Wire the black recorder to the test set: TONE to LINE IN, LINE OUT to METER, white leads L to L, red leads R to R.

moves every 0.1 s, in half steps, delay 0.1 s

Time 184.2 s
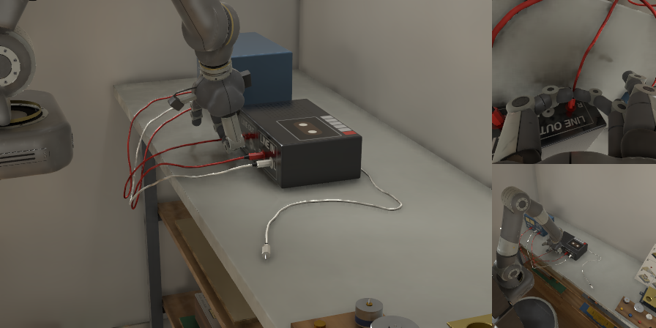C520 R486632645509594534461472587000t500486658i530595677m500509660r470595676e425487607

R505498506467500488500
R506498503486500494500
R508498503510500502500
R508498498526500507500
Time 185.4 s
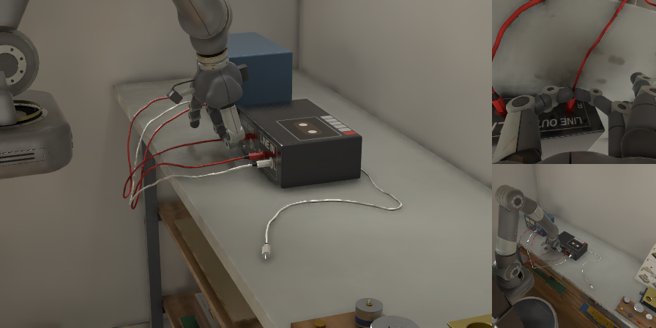C520 R487632645513597521460486590000t500486658i530609669m500509661r470609669e422486611

R512498505i500504498r500504498
R507498501r500503498
R502498499499500498500i500501499
R495498498
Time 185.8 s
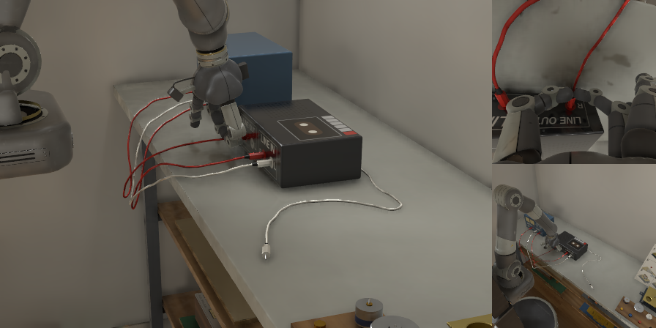C520 R487631645515597518459490591000t500486658i530613667m500509661r470613666e421486613

R492500497
R492500497i500499501r500499501
R495500498
Ri500499500r500499500
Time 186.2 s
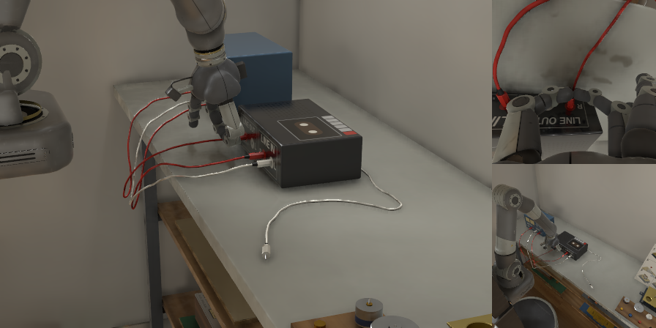C520 R487631645515597518459490591000t500486658i530613667m500508660r470612667e420486612

Rt500504498i500500499m500494497
Ri500499500m500493496r500499501
hold
R500502500t500501498i500503498m500499497r500504498
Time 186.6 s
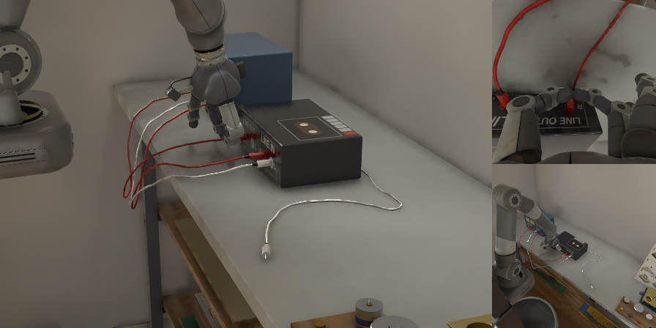C520 R487631645515597518459490591000t500486658i530611667m500508660r470612667e420486612

R502502499t500495499i500509494m500507499r500509493
Rt500493500i500511492m500511500r500512490
Rt500492501i500510492m500511501
Rt500495501m500506501
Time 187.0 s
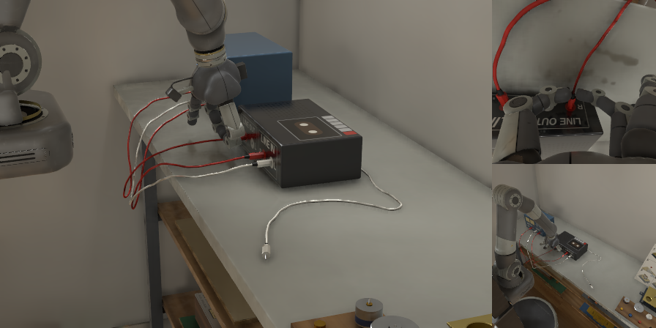C520 R487632645515597518459490591013t500481658i530622660m500517660r470622659e420486613

hold
R500498500
R500496500
R497492499
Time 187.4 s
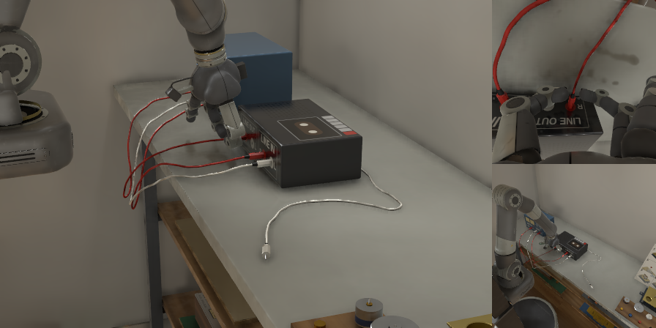C520 R487631645515597518459490591017t500479658i530624657m500519660r470624657e420486612

R496484497
R496474488501504502500t500499500m500502500
R499460471501512502500
R504452451500520504500m500501500
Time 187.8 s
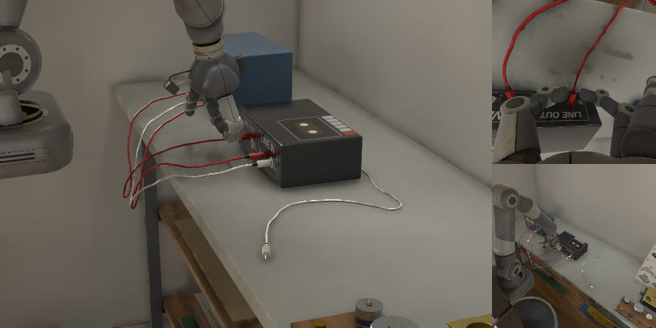C520 R486624641515597517465489593019t500478658i530625657m500521660r470624657e414483609

R511450426501530506500
R520456408502540508500
R524464395501548506500
R525474388499552507500
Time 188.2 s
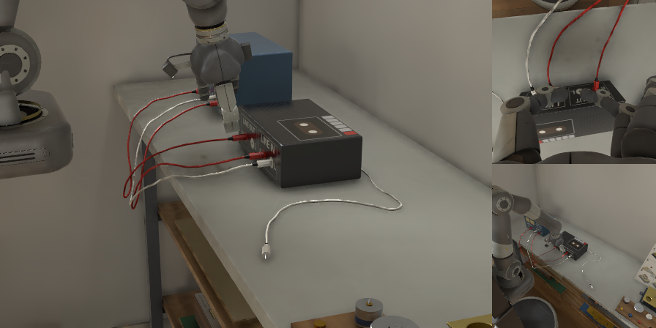C520 R490615623515598515492486599019t500478658i530625657m500521660r470624657e407481601

R523484384498552505500
R523492384497552504500
R522494382497554504500
R522498382498554505500
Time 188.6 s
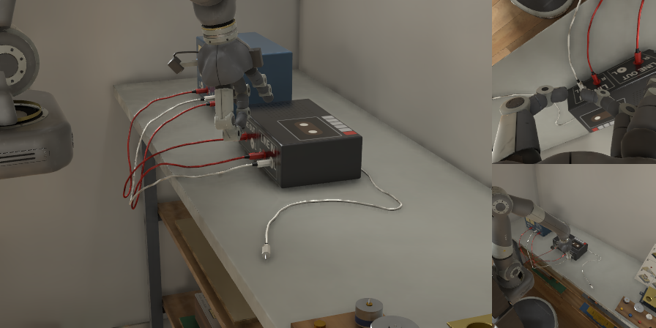C520 R495613597516598508532487594019t500478658i530625657m500521660r470624657e408481598

R522502382498554505500
R522504382496554505500
R520510383496554505500
R519516384496554505500
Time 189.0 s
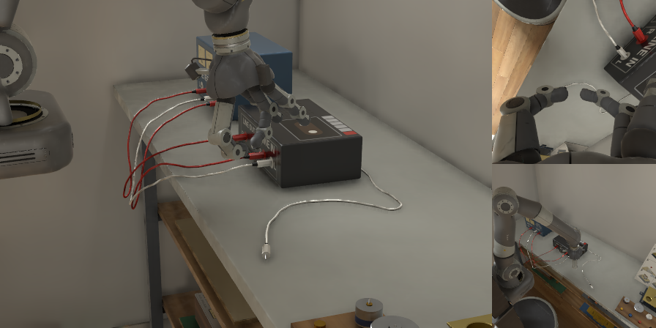C520 R500614571514599501568490572019t500478658i530625657m500521660r470624657e418483598

R519524386495552507500
R520528391495550507500
R519530398496548505500e584540501
R516528410496542505500
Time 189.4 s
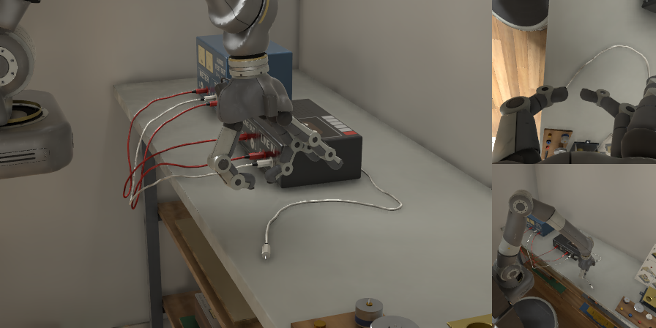C520 R504619546508600494591495540019t500478658i530625657m500521660r470624657e436491598

R510522434497530504500
R507516453497520504500
R503508476498512501500
R503504492
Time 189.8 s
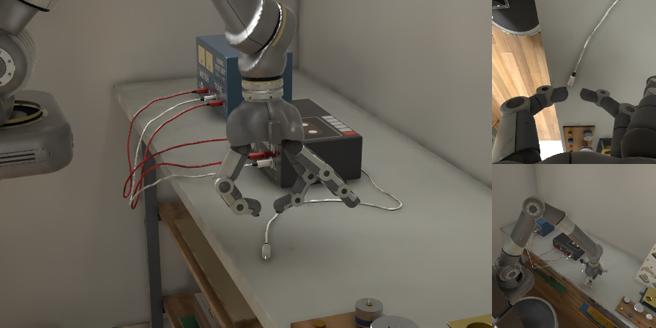C520 R505623535503600492597498523019t500478658i530625657m500520660r470624657e445496596

hold
R500500500500500500500
hold
hold
R500506500
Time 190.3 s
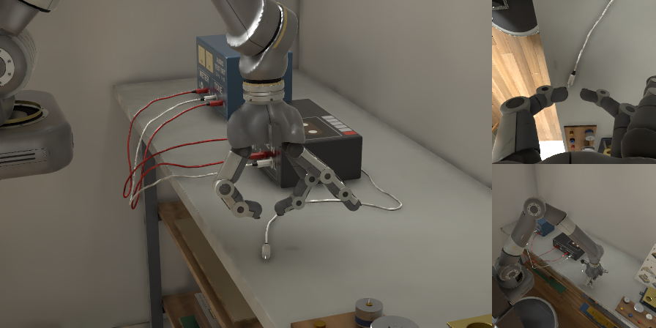C520 R506623535504600492597498523019t500478658i530625657m500520660r470624657e446497596

R500514500
R500528500
R498542501
R498548501
